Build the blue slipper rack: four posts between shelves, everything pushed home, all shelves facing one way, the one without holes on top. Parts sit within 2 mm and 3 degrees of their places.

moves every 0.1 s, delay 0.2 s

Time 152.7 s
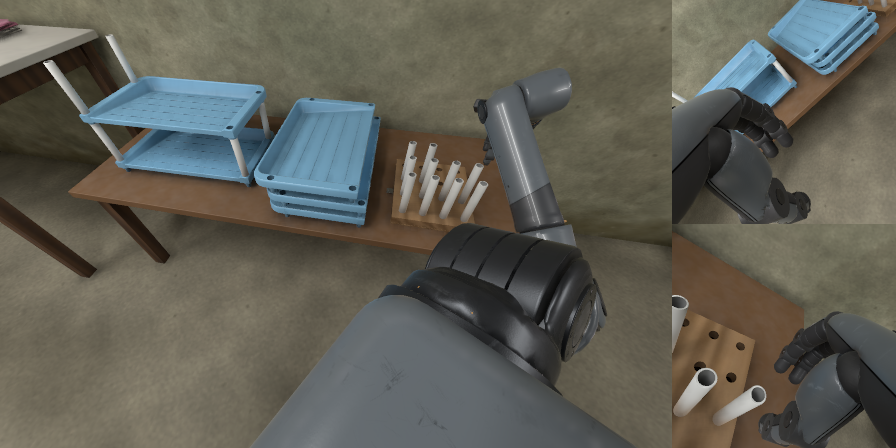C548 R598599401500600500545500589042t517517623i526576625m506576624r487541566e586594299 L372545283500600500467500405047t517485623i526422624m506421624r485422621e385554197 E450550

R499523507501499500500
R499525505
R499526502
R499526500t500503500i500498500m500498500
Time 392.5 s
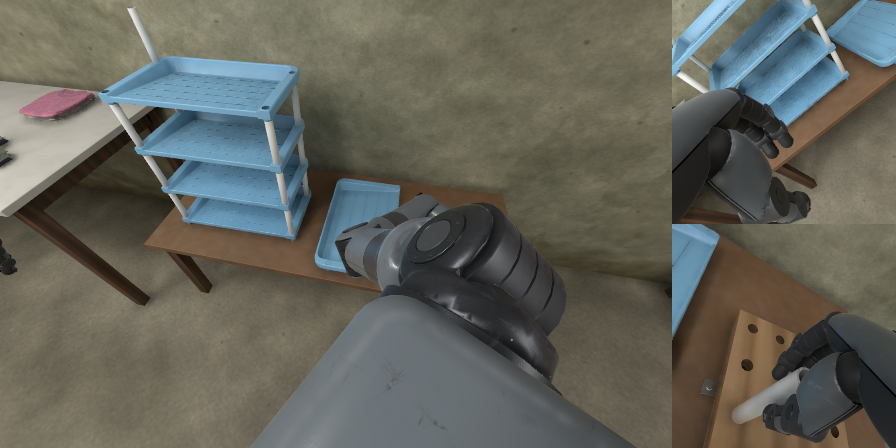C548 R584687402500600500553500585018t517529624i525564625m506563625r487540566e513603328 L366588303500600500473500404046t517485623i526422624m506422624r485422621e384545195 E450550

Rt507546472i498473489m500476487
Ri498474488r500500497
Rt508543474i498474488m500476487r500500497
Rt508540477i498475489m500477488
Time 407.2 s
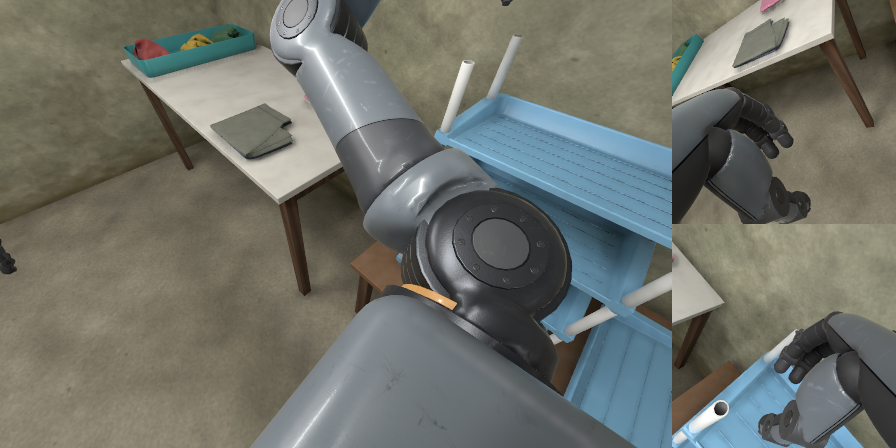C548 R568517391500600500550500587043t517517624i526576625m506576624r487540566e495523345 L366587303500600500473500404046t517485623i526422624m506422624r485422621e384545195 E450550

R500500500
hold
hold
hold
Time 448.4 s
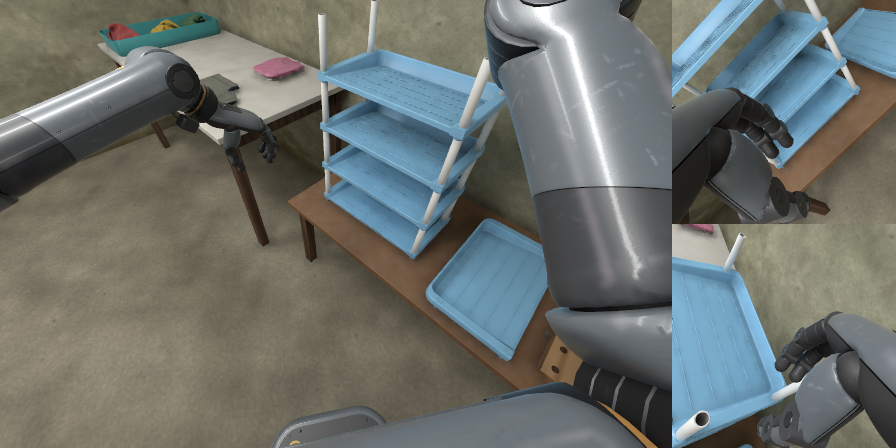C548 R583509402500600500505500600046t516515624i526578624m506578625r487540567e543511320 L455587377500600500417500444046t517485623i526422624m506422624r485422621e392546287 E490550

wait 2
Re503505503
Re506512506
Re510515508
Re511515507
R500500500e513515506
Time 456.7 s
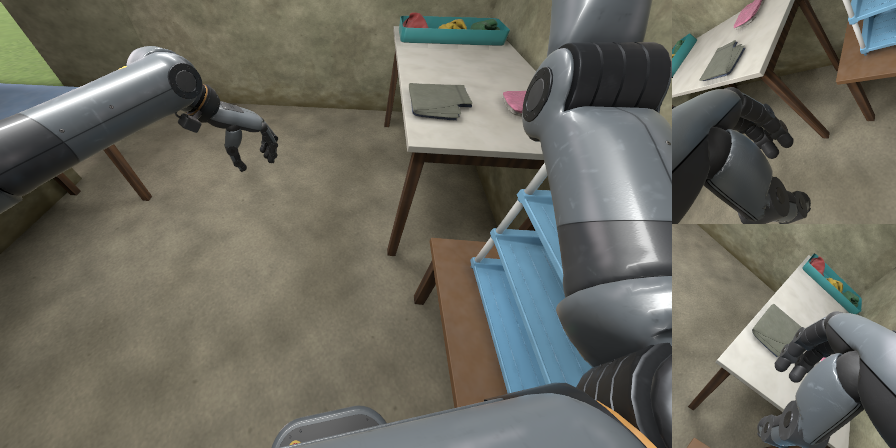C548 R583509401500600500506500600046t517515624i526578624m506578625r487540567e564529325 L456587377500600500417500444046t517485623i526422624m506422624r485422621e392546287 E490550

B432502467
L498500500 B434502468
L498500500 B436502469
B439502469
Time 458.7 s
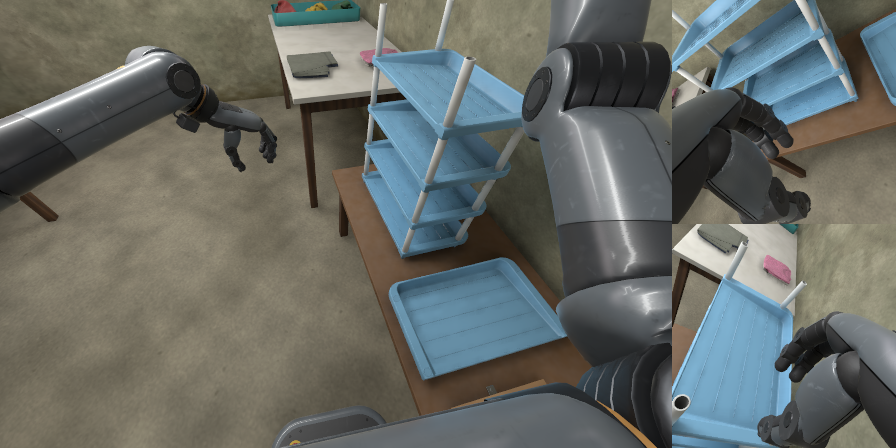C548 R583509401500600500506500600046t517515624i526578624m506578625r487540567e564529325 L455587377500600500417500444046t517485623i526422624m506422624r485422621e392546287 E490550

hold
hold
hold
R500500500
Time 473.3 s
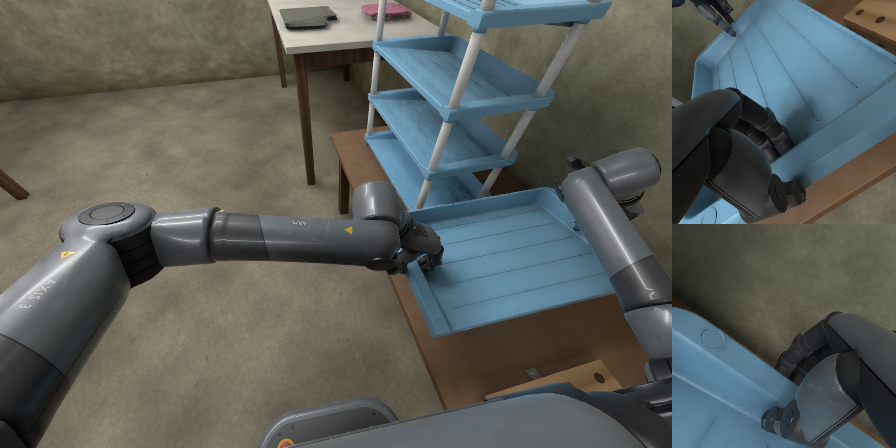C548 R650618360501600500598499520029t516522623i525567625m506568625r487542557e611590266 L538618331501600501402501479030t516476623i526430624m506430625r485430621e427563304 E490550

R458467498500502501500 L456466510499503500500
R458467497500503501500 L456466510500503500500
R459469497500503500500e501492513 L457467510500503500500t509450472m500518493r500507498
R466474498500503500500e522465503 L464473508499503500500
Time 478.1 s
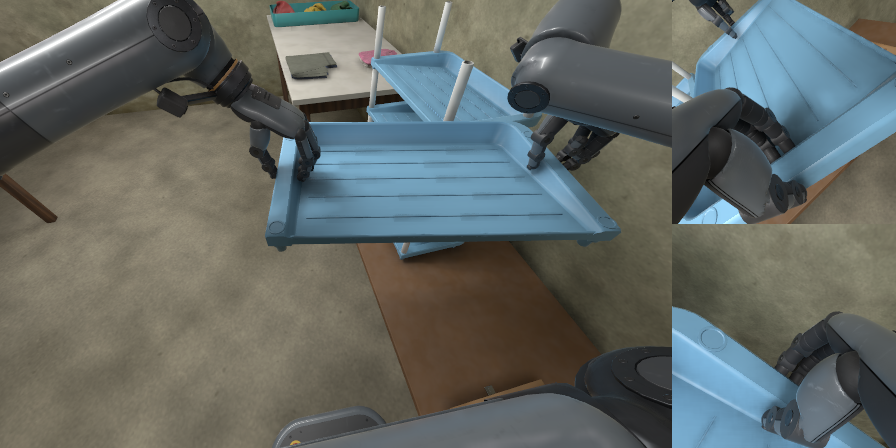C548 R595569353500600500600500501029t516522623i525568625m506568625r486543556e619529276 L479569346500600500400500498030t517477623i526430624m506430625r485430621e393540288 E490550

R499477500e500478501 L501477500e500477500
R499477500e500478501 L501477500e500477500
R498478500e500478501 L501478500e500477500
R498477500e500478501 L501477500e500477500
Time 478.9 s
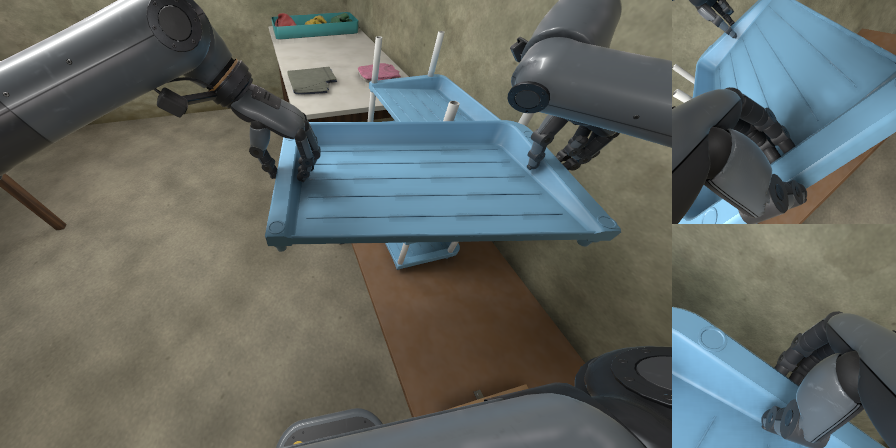C548 R595569353500600500600500501029t516522623i525568625m506568625r486543556e619529276 L479569346500600500400500498030t517477623i526430624m506430625r485430621e393540288 E490550

R499476500e500477501 L501476499e500477500
R499476500e500477501 L501476499e500477500
R498477500e500478501 L501477500e500477500
R498479500e500478501 L501479500e500478500
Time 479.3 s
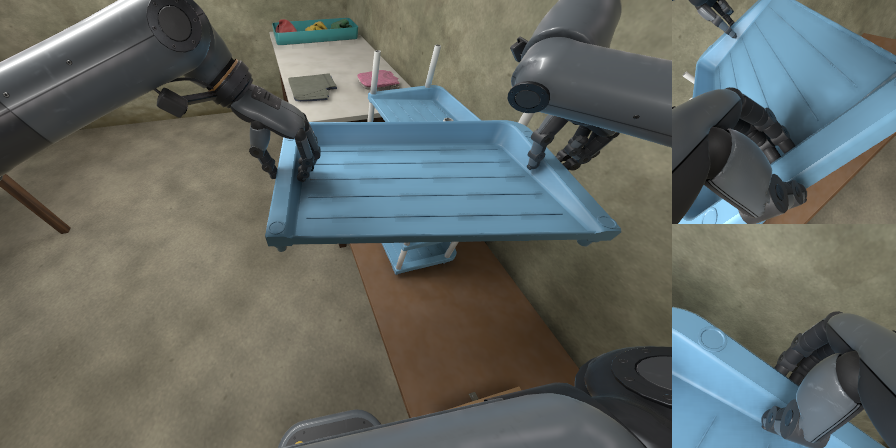C548 R595569353500600500600500501029t516522623i525568625m506568625r486543556e619529276 L479569346500600500400500498030t517477623i526430624m506430625r485430621e393540287 E490550

R499482500e500478501 L501482500e500479500
R499485500e500481501 L501485500e500482500
R499488500e500487501 L501488500e501487499
R499491500e500493501 L501491500e501491499
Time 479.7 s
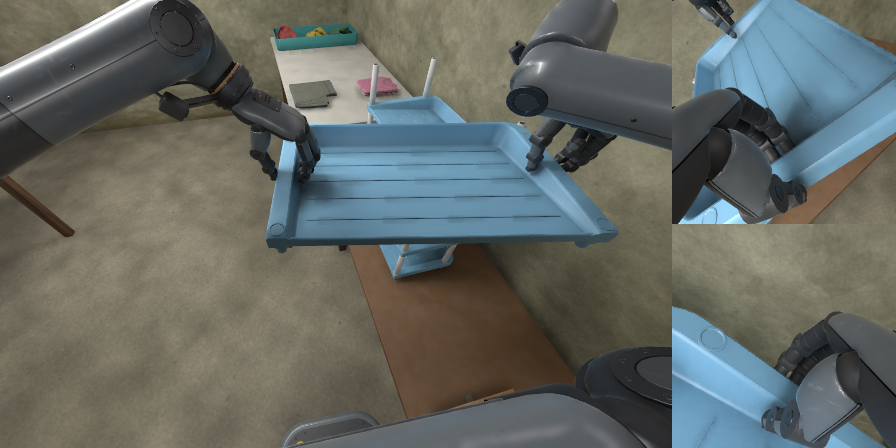C548 R595571353500600500600500501029t516522623i525568625m506568625r486543556e619529276 L479571346500600500400500498030t517477623i526430624m506430625r485430621e393541287 E490550

R499494500e500497500 L501494500
Re500499500
hold
hold
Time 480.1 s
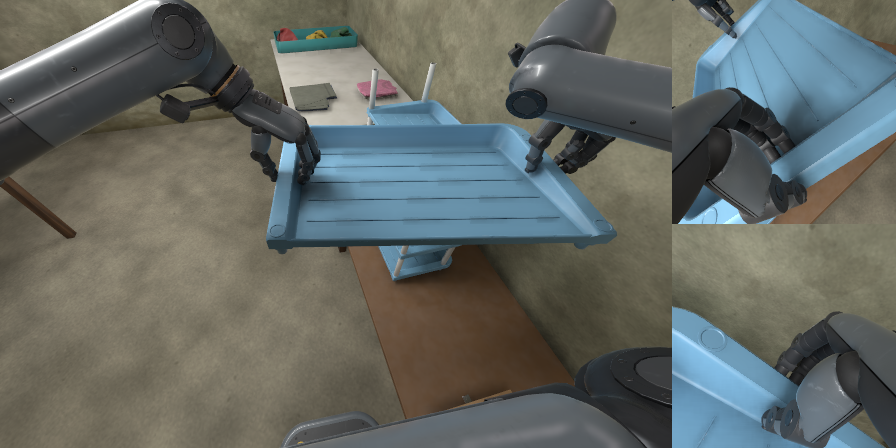C548 R595571353500600500600500501029t516522623i525568625m506568625r486543556e619529276 L479571346500600500400500499030t517477623i526430624m506430625r485430621e393541287 E490550

hold
Rt509551474 B502500500
B505500500
B510500500
B515500499
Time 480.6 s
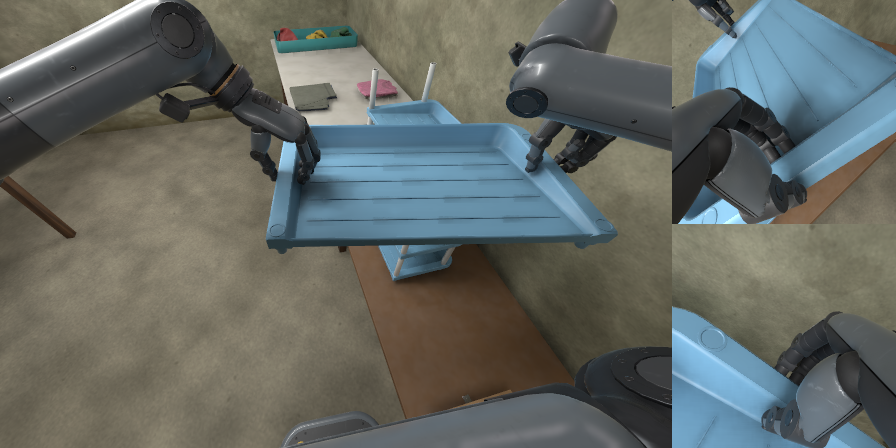C548 R595571353500600500600500501029t516522623i525568625m506568625r486543556e619529276 L479571346500600500400500498030t517477623i526430624m506430625r485430621e393541288 E490550

B521500499
B526500499
B530500499
B534500499
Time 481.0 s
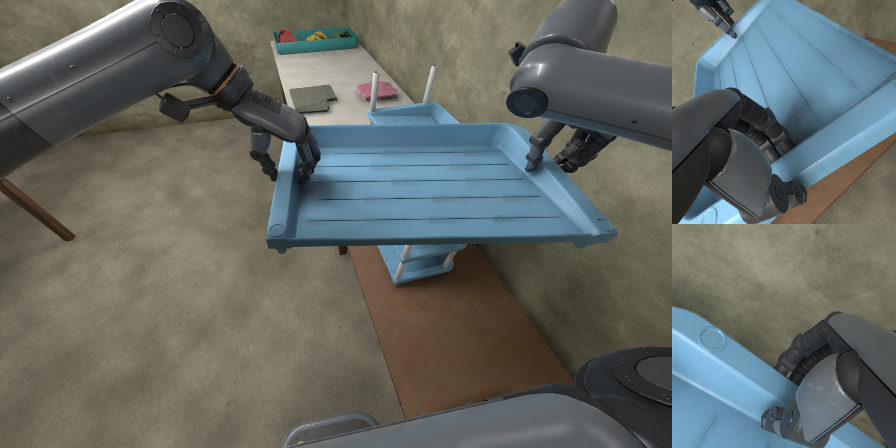C548 R595571353500600500600500502029t516522623i525568625m506568625r486543556e619529278 L479570346500600500400500498030t517477623i526430624m506430625r485430621e392541290 E490550

B538500498
B542500498
B546500498
B551500498
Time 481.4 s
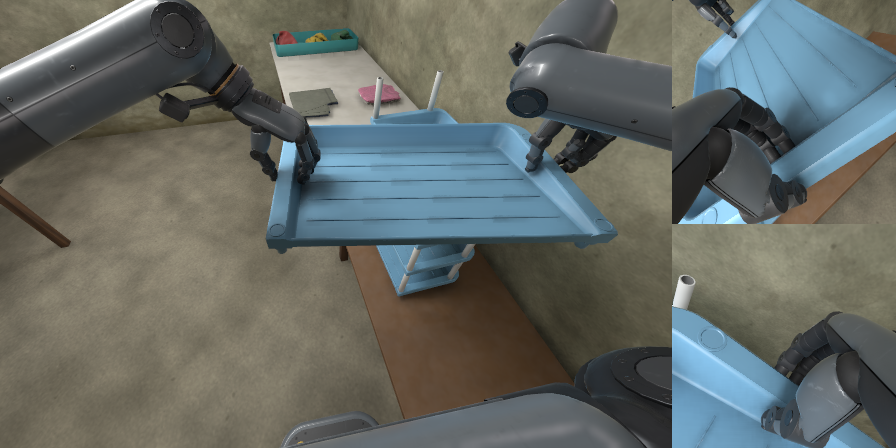C548 R595571353500600500600500502029t516522623i525568625m506568625r486543556e619529277 L479570346500600500400500498030t517477623i526430624m506430625r485430621e393541288 E490550

B554500498
B557500498
B559500498
B562500498
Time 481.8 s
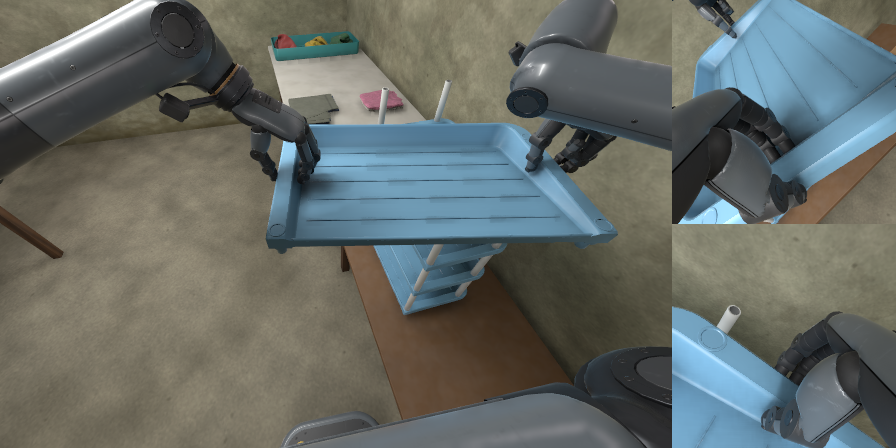C548 R595571353500600500600500502029t516522623i525568625m506568625r486543556e619529276 L479570346500600500400500498030t517477623i526430624m506430625r485430621e393541288 E490550

B564500497
B567500497
B568500497
R499500502 B569500498
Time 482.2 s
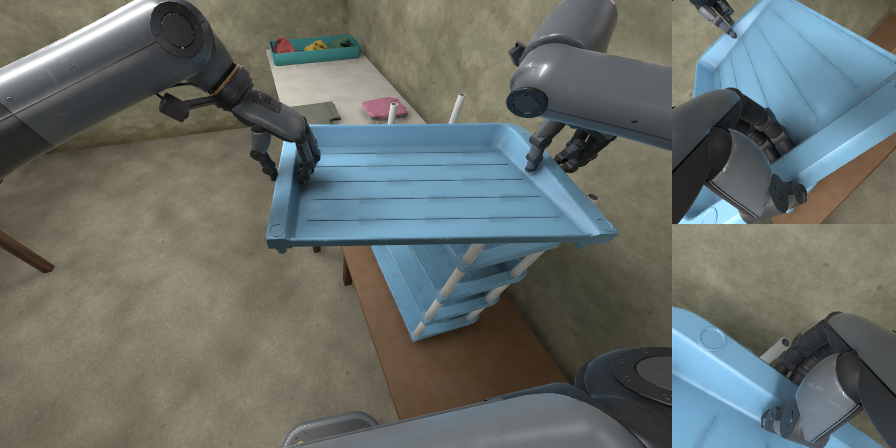C548 R595571353500600500600500502029t516522623i525568625m506568625r486543556e618529280 L479570346500600500400500498030t517477623i526430624m506430625r485430621e392541292 E490550

B570500497
B571500497
B571500497
B571500498
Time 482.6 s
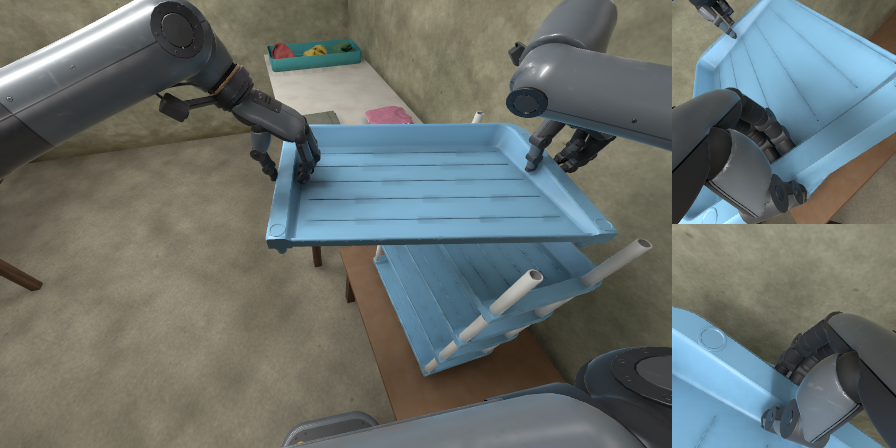C548 R595571353500600500600500502029t516522623i525568625m506568625r486543556e618529280 L479571346500600500400500498030t517477623i526430624m506430625r485430621e392541291 E490550

B570500498
B569500497
B568499497
R499499499 B567499497
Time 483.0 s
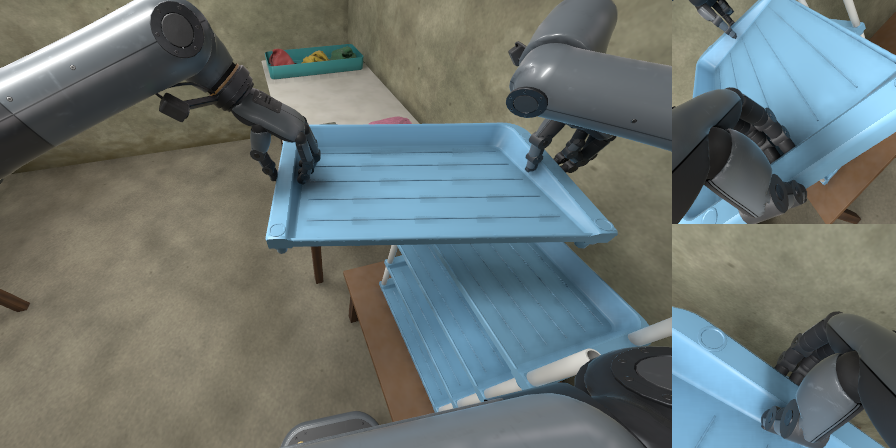C548 R595571353500600500600500502029t516522623i525568625m506568625r486543556e619529280 L479571346500600500400500498030t517477623i526430624m506430625r485430621e392541291 E490550

B564500499
B562500500
B560500499
B557500498
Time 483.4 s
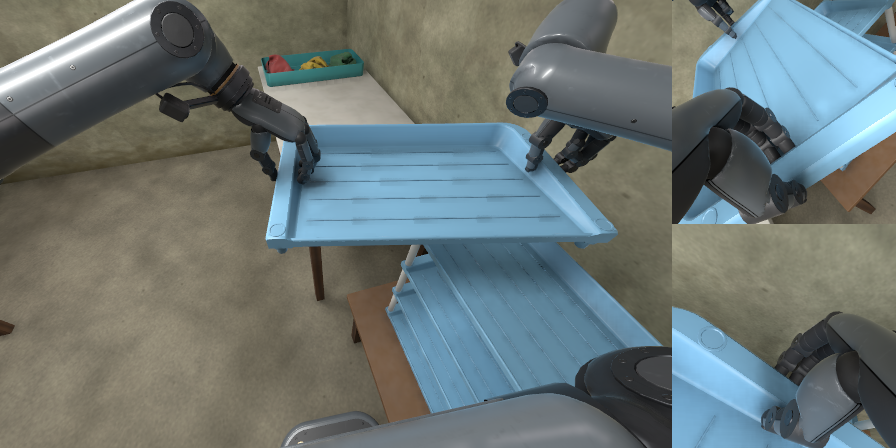C549 R595571353500600500600500502029t516522623i525568625m506568625r486543556e618529279 L479571346500600500400500498030t517477623i526430624m506430625r485430621e392541290 E490550

B554500498
B551500498
B547500498
B543500498
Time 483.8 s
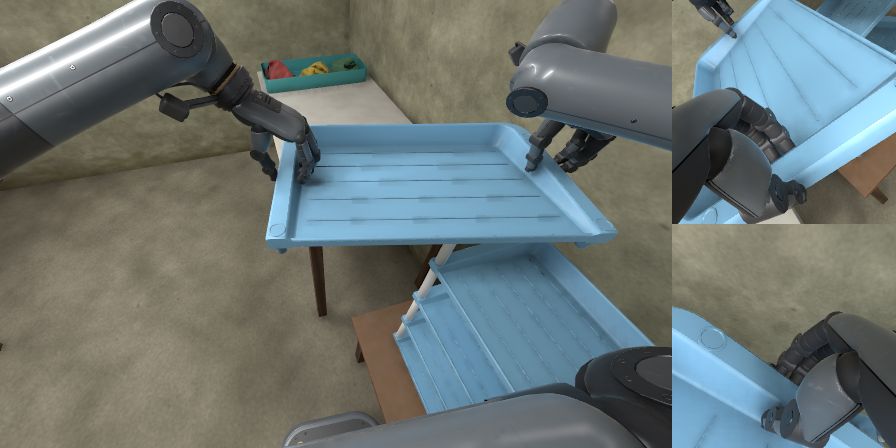C548 R595571353500600500600500502029t516522623i525568625m506568625r486543556e619529278 L479571346500600500400500498030t517477623i526430624m506430625r485430621e393541290 E490550

B539500499
B534500499
B530500499
B525500499
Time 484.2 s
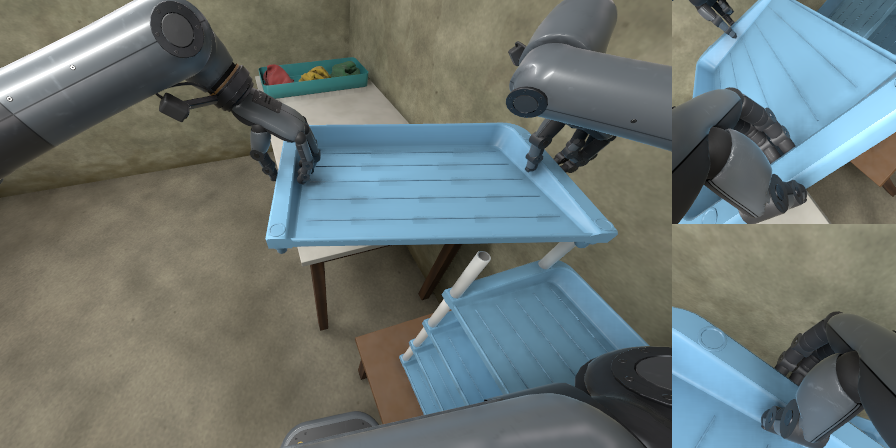C549 R595571353500600500600500502029t516522623i525568625m506568625r486543556e619529277 L479571346500600500400500498030t517477623i526430624m506430625r485430621e393541289 E490550

B521500499
B516500500
B511500500
Lt508449473r500506499 B506500500
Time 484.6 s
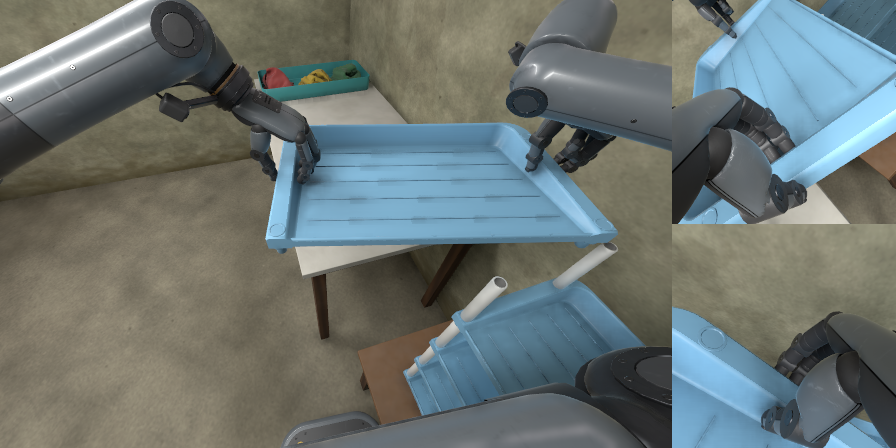C549 R595571353500600500600500502029t516522623i525568625m506568625r486543556e619529277 L479571346500600500400500498030t517477623i526430624m506430625r485430621e393541288 E490550

B502500498
B498500493
B496500484
B494500473
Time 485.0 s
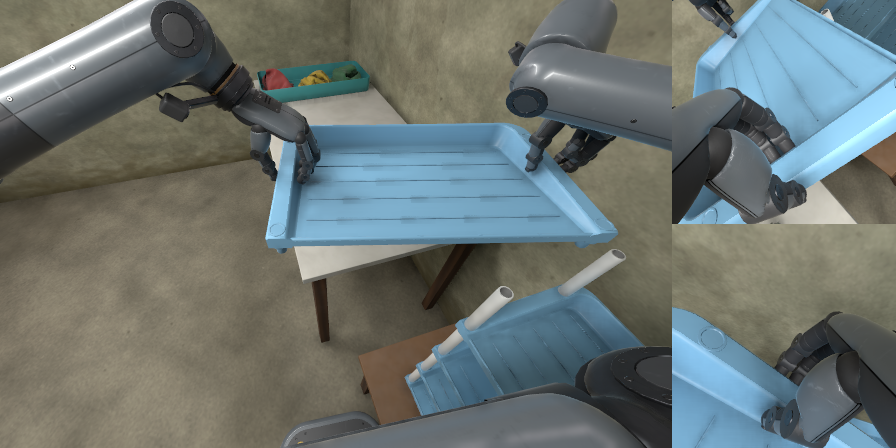C548 R595571353500600500600500502029t516522623i525568625m506568625r486543556e619529275 L479571346500600500400500498030t517477623i526430624m506430625r485430621e393541287 E490550

R501500499 B493500464
L504500500500500500500 B491500456
B490500449
R501499499 B488501441
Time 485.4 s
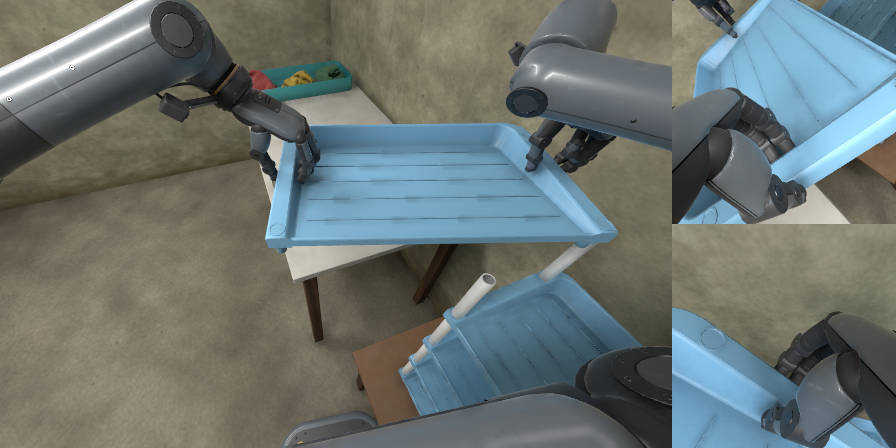C548 R595571353500600500600500502029t516522623i525568625m506568625r486543556e620529273 L479571346500600500400500498030t517477623i526430624m506430625r485430621e394541289 E490550

L502498498 B486501435
B485501430
B485501427
L502499499 B484501422
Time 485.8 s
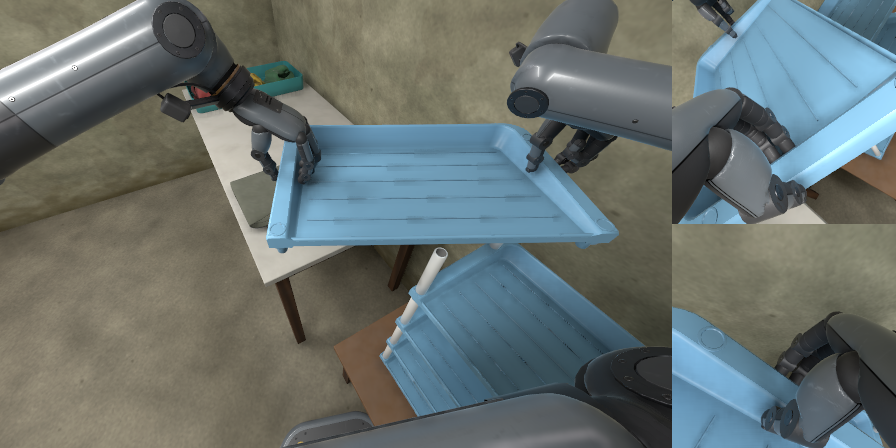C549 R595571353500600500600500502029t516522623i525568625m506568625r486543556e621529271 L480571346500600500400500498030t517477623i526430624m506430625r485430621e395541289 E490550

R499499499 B483501419
R499499499 B483501417
B483501417
B483501417
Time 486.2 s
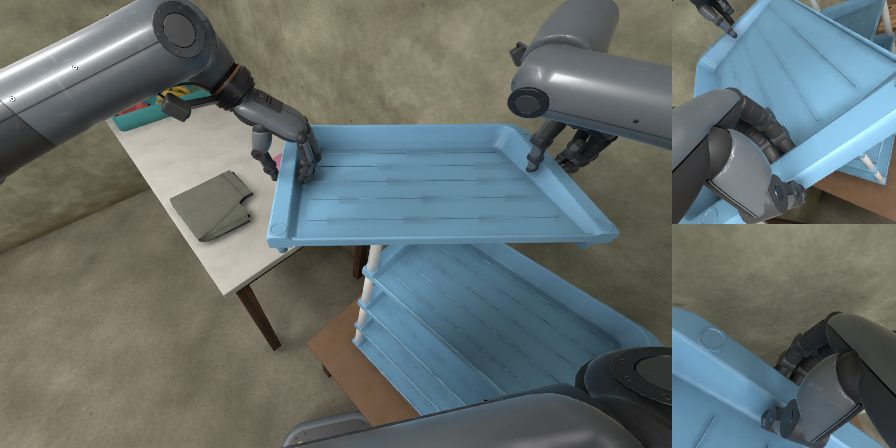C549 R595571352500600500600500502029t516522623i525568625m506568625r486543556e621528270 L480571346500600500400500498030t517477623i526430624m506430625r485430621e395541290 E490550

B483501419
B483501421
B484501426
B485501431
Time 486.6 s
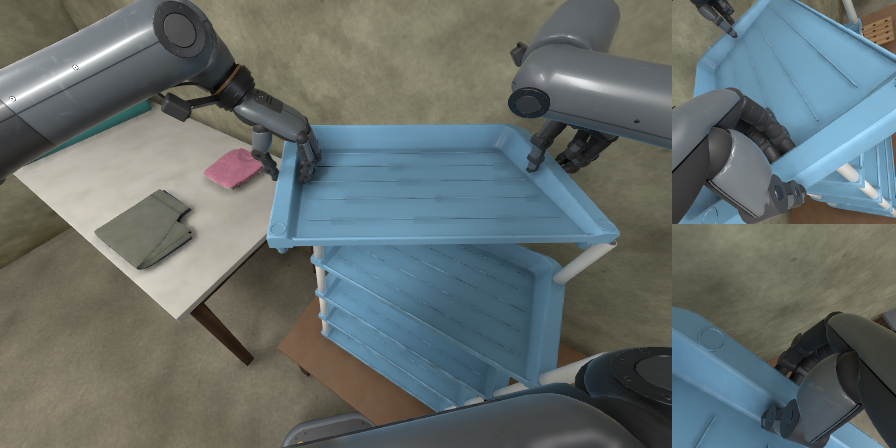C548 R595571352500600500600500502029t516522623i525568625m506568625r486543556e620528271 L480571346500600500400500498030t517477623i526430624m506430625r485430621e395541290 E490550

B487501436
B488501443
R497499501 B490501450
L499500500 B491501459
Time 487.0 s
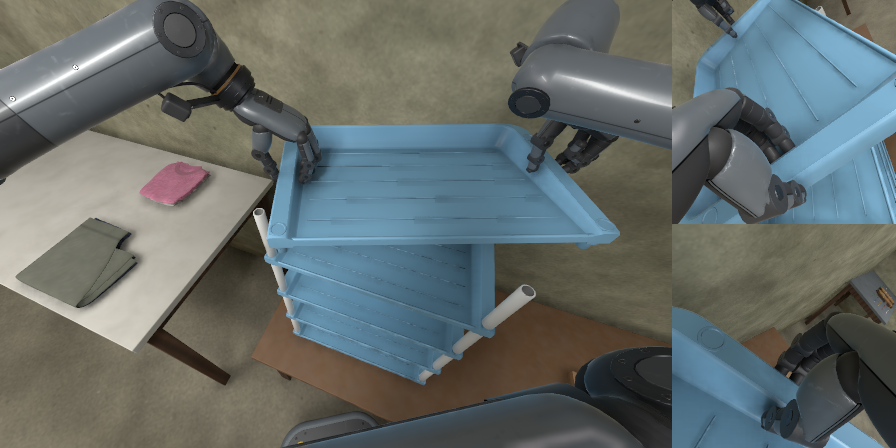C548 R595571352500600500600500502029t516522623i525568625m506568625r486543556e620528273 L480570346500600500400500498030t517477623i526430624m506430625r485430621e394541290 E490550

B493501467
R497499501 B495500476
B497500485
R496499502 L499500501 B498500493
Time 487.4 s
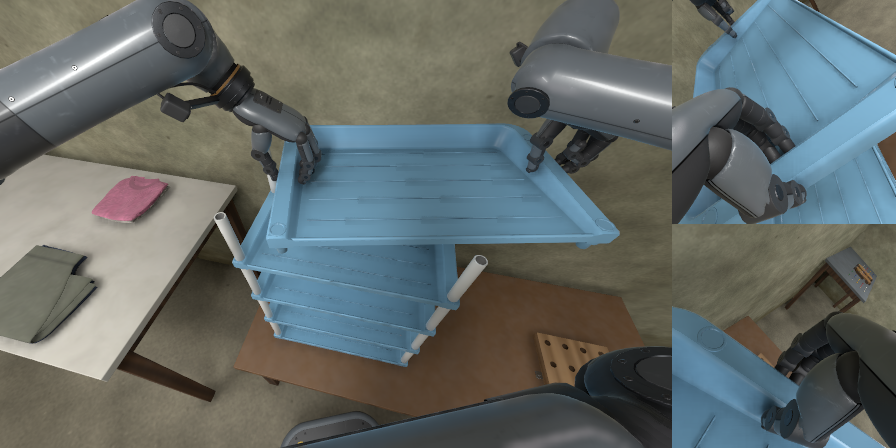C548 R595571353500600500600500502029t516522623i525568625m506568625r486543556e619529275 L479571346500600500400500498030t517477623i526430624m506430625r485430621e393541288 E490550

L499500501
hold
hold
hold
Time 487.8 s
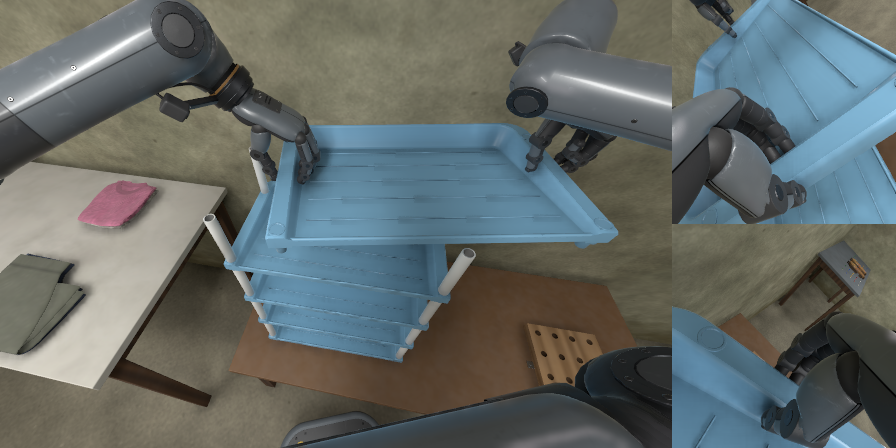C548 R595571353500600500600500502029t516522623i525568625m506568625r486543556e619529276 L479571346500600500400500498030t517477623i526430624m506430625r485430621e393541287 E490550

hold
R494499500500501500500e498496504 L494499504500501500500
R487499501500502500500e495491508 L488499509500502500500
R483498502500502500500e493489511 L484499511500502500500
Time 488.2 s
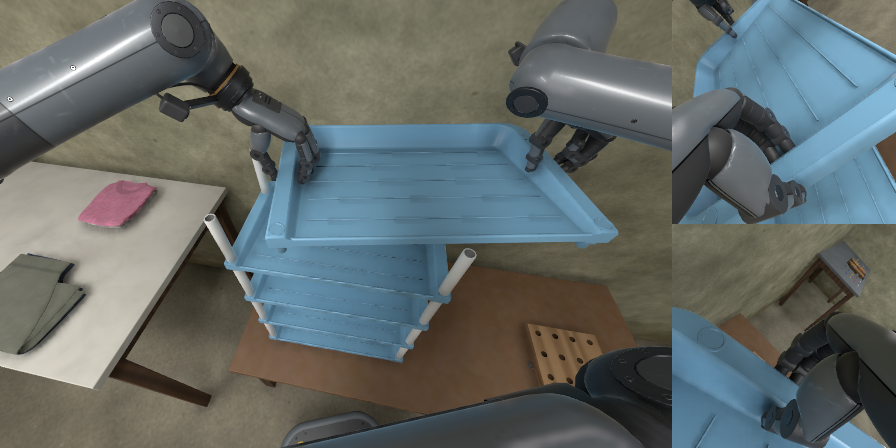C548 R595571353500600500600500501029t516522623i525568625m506568625r486543556e619528277 L479571346500600500400500499029t517477623i526430624m506430625r485430621e393541287 E490550

R482498502500502500500e493489511 L483499512500502500500
R482498502500503500500e492488512 L484499512500502500500t509449473m500518492r500507499
R481498501500503500500e491487513 L483499513500503500500
R479498501501503500500e489488515 L481498514500503500500
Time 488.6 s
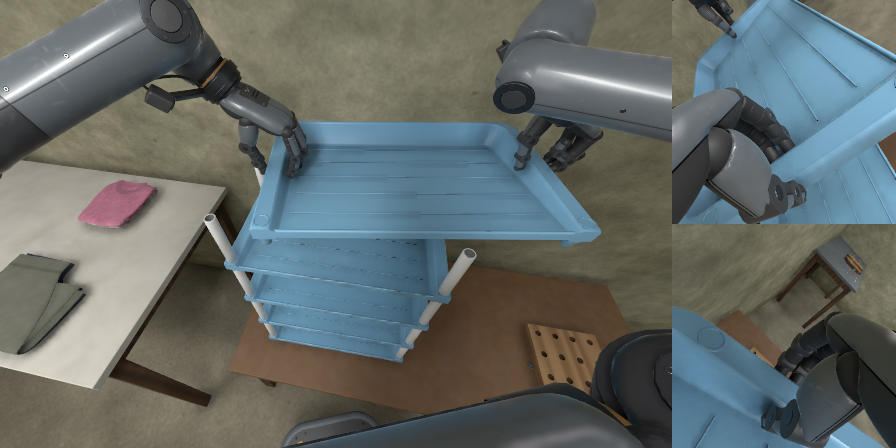C548 R588571353500600500600500498029t516522623i525568625m506568625r486543556e616524281 L472570351500600500400500502030t517477623i526430624m506430625r485430621e393541288 E490550

R477498502500503499500e488487516 L479498516500503500500r500508498
R476498502500504499500e486487517 L478499517500503500500
R475498502500504500500e486488516 L478499517500503500500
R476499502500504500500e486490516 L478498517500503500500
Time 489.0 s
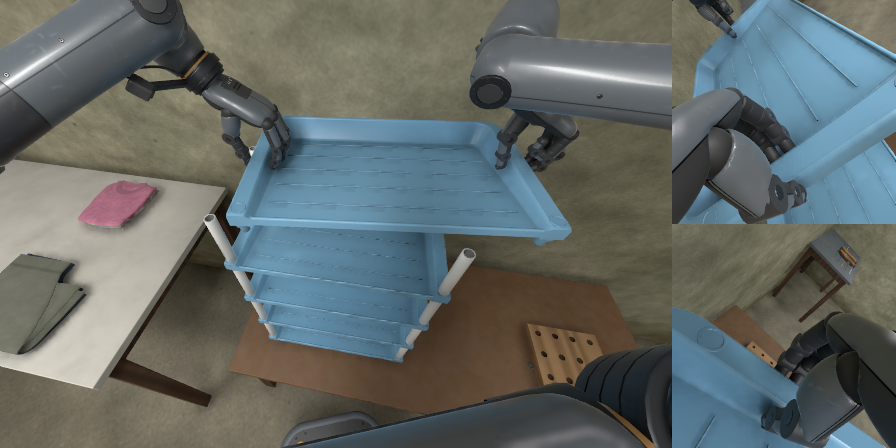C548 R579570354501600500600499493029t516522623i525568625m506568625r486543556e611518288 L463570357500600500400500507029t517477623i526430624m506430624r485431622e394541289 E490550

R477498502500504500500e486491516 L478497517501503500500
R477498502500503500500e485491516 L479498517501503500500
R477499502500503500500e485492515 L479498516500503500500
R478499501500504500500e485493514 L479498516500503500500
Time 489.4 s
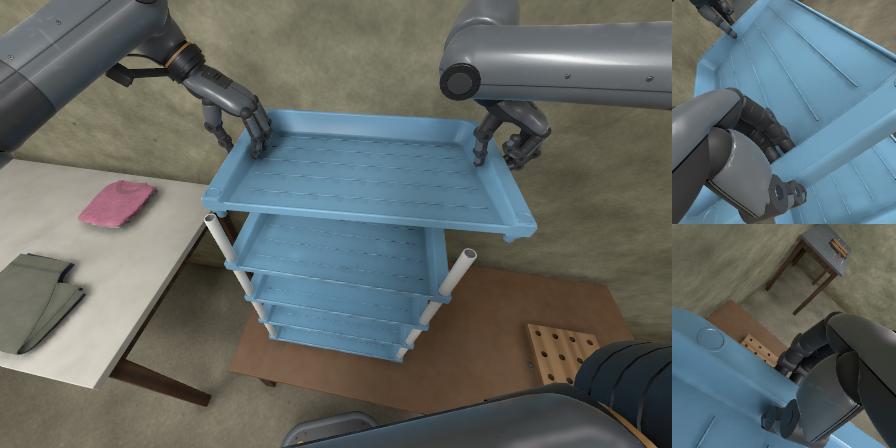C548 R569570355500600500599500487029t516522623i525568625m506568625r486543556e605514294 L454570365500600500401500513029t517477623i526431624m506430624r485431622e398541292 E490550

R483499501e488495510 L484498512
L492499506
R499499499
hold
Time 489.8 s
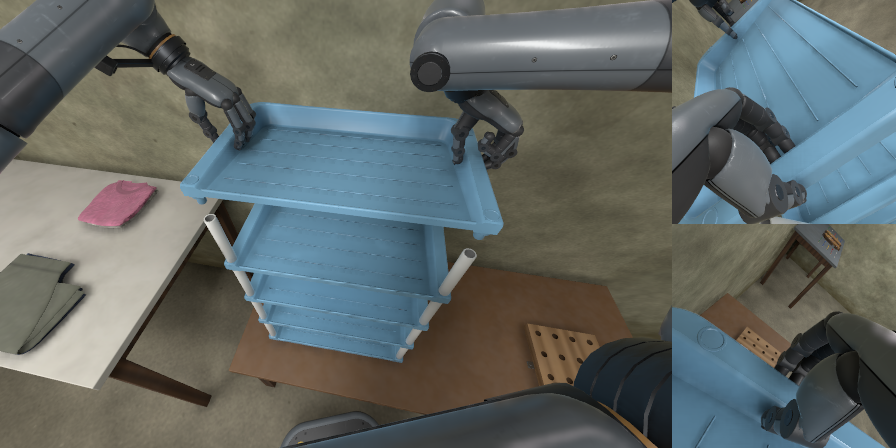C548 R561570356500600500599500483029t517522623i525568625m506567625r486543556e600512298 L446569370500600500401500517029t517477623i526430624m506430624r485431622e402540295 E490550

hold
hold
hold
hold
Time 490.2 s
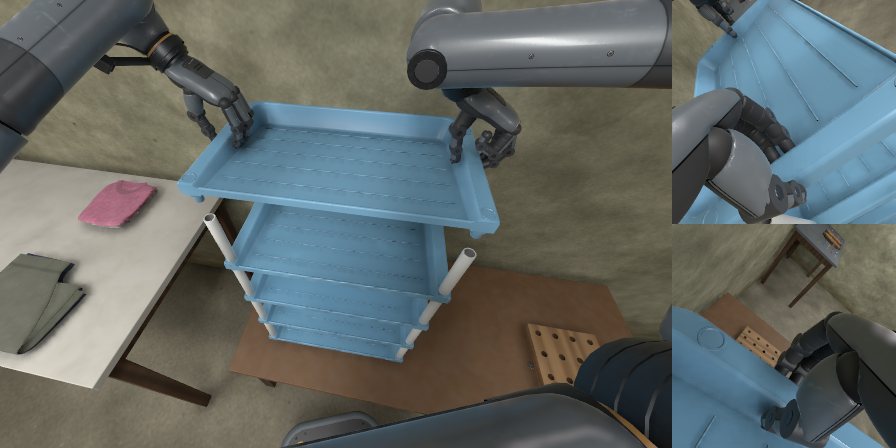C548 R561569356500600500599500483029t517522623i525567625m506567625r486543556e600512298 L446569370500600500402500517029t517477623i526430624m506430624r485430622e402540295 E490550

L499499500
hold
hold
R502505495501501499500e501497498 L501505496501500500500
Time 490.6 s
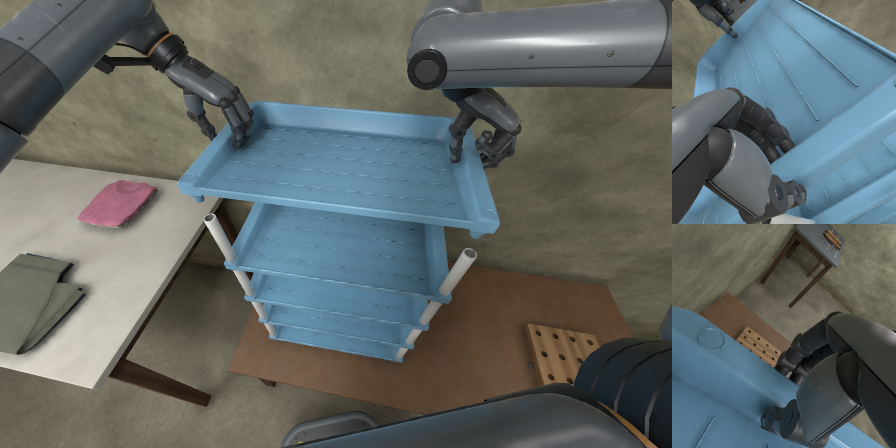C548 R561569356500600500599500483029t517522623i525567625m506567625r486543556e600512298 L446569370500600500401500517029t517477623i526430624m506430624r485430622e402540295 E490550

R503510491e502495495 L502512494
R502511492501501499500e501496496 L501515494501499499500
R501511495e499498499 L500513496
R501508497e498497500 L499509498
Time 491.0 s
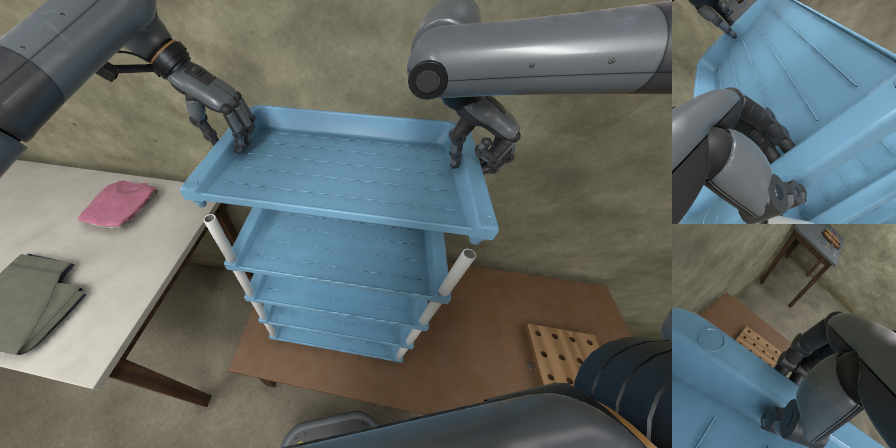C548 R562573354500600501598500483029t517521623i525567625m506567625r486543556e601511297 L447573369500600501402500518029t517477623i526430624m506430624r485430622e399542293 E490550

R501505499500500499500e498497500 L500505500
Re498498500 L500502500
hold
hold
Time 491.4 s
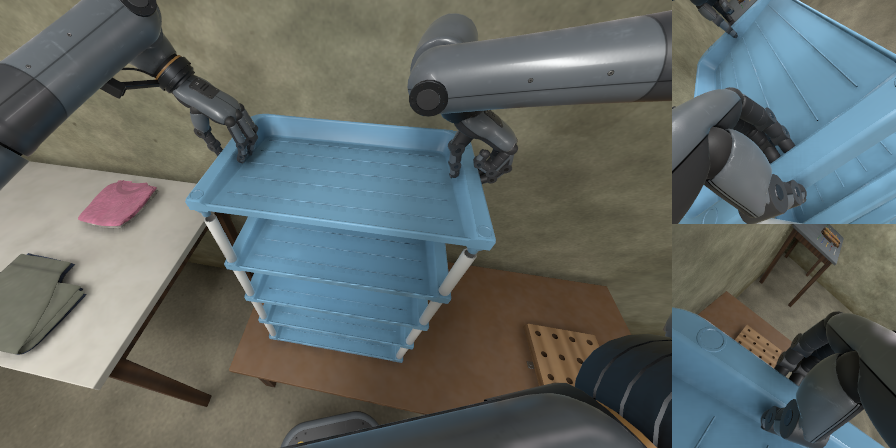C548 R562576353501600501598499482029t517521623i525567625m506567625r486543556e600509297 L447576368501600501402501518029t517476623i526430624m506430624r485430622e399544293 E490550

hold
R500503499 L499502500
R500506500 L499506500
R501507500 L499507500
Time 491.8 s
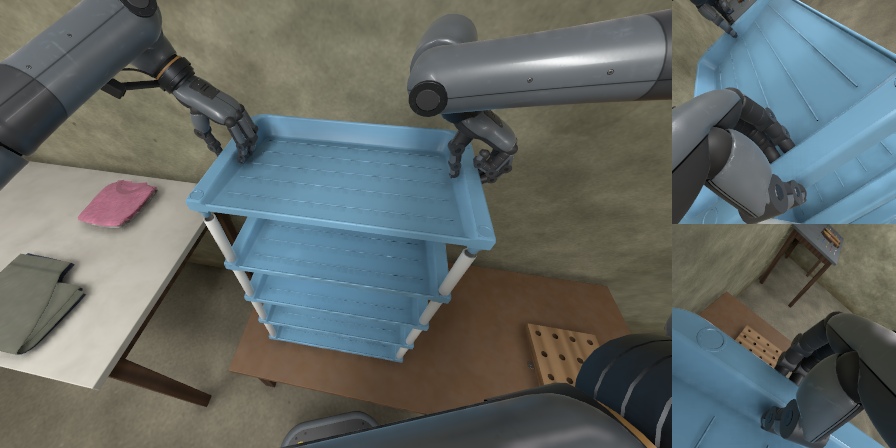C548 R562576353501600501598499482029t517521623i525567625m506567625r486543556e600509297 L447576368501600501402501518029t517476623i526430624m506430624r485430622e399544293 E490550

R501506500 L499505500
R501505499 L499505500
R500505499 L499505500
hold
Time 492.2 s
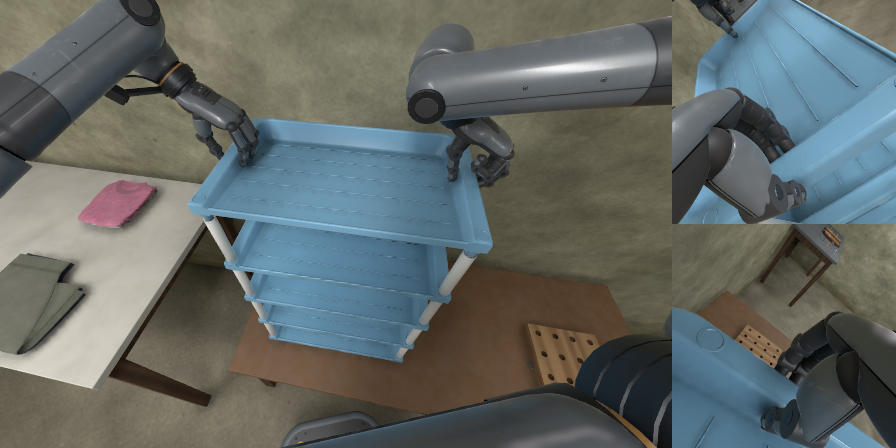C548 R562579353501600501598499482029t517521623i525567625m506567624r486543556e600510297 L447579368501600501402501518029t517476623i526430624m506430624r485430622e398545292 E490550

R501505500
hold
hold
R501501499 L499500500
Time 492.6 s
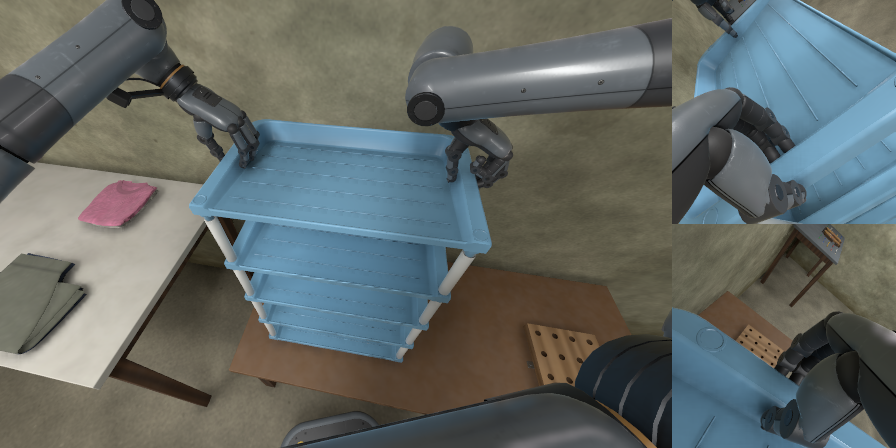C548 R562579353501600502598499483029t517521623i525567625m506567624r486543556e600510298 L447579369501600502402501517029t517476623i526430624m506430624r485430622e398545293 E490550

R501498499 L499497500
R501497500 L499496501
R501496501 L500495501501500500500
hold
